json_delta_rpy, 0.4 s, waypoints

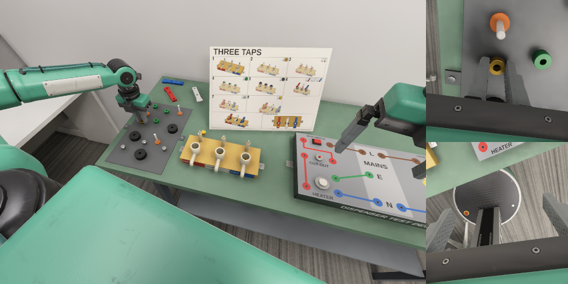R 395 -154 288, 0 0 -100, 0 -100 0, 110. L 472 524 21, 0 0 -100, 18 -98 0, 19. Base. Head 25 52. Camera 122 34 546, 55 26 -79, 43 -90 0

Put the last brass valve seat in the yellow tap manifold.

{"right": {"position": {"x": 0.0, "y": -0.5, "z": -0.1}, "rotation": {"roll": 0.1, "pitch": -0.1, "yaw": 0.0}}, "left": {"position": {"x": -26.0, "y": -140.8, "z": 61.0}, "rotation": {"roll": -0.1, "pitch": 0.4, "yaw": 0.0}, "grip": 0.15}, "base": {"forward": -0.2, "left": 0.0, "turn_left": 0.0}}
